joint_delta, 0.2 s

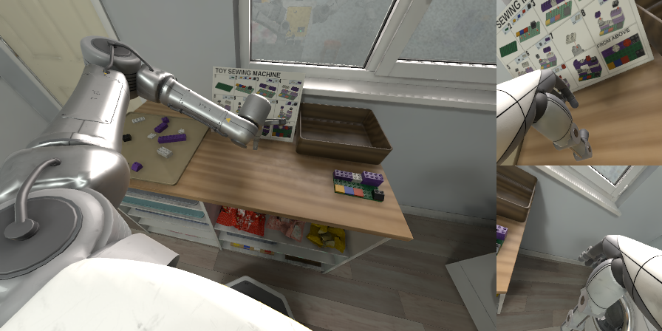R joints 36 125 -37 117 -83 48 -141, 464 -471 247, 0 0 -100, 97 -26 0, 104, tips 9 -10 133, 25 112 135, 7 113 135, -11 113 131. L joints 87 63 -99 126 49 -81 120, 621 223 82, 0 0 -100, -87 -49 0, 25, tips 15 -22 122, 17 -79 123, 7 -47 81, -11 -44 71. Torso joints 633. Base. Head 24 48. Camera 126 31 530, 61 27 -74, 41 -91 0

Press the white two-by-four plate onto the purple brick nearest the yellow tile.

R499499501500499501501500 L481570497510487520472500t500500500i499500500m500501500r500500500 B500500500
